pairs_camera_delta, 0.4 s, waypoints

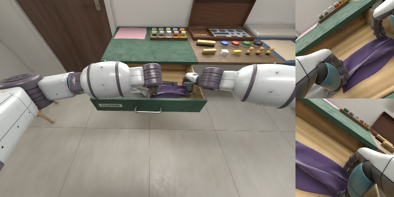R 251 -60 714, 0 54 84, 3 -84 54, 67, tips 21 14 153, 29 102 154, 6 102 154. L 40 -27 675, 0 66 75, -2 75 -66, 0, tips 22 -66 147, 33 -72 154, 6 -69 151. Base. Camera 1224, 0 -62 -79

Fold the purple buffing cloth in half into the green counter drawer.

R: position x=+1 y=+0 z=+1 rotation rx=+0.2 ry=+0.0 rz=-0.1 grip=+1 thumb thumb_x=-1 thumb_y=+0 thumb_z=+0 index index_x=+0 index_y=+0 index_z=+0 middle middle_x=+0 middle_y=+0 middle_z=+0 | L: position x=-9 y=-3 z=-7 rotation rx=-5.0 ry=+0.0 rz=+0.0 thumb thumb_x=+4 thumb_y=-19 thumb_z=-11 index index_x=-3 index_y=+22 index_z=-10 middle middle_x=+0 middle_y=+3 middle_z=-2 | base forward=+0 left=+0 turn_left=+0.0
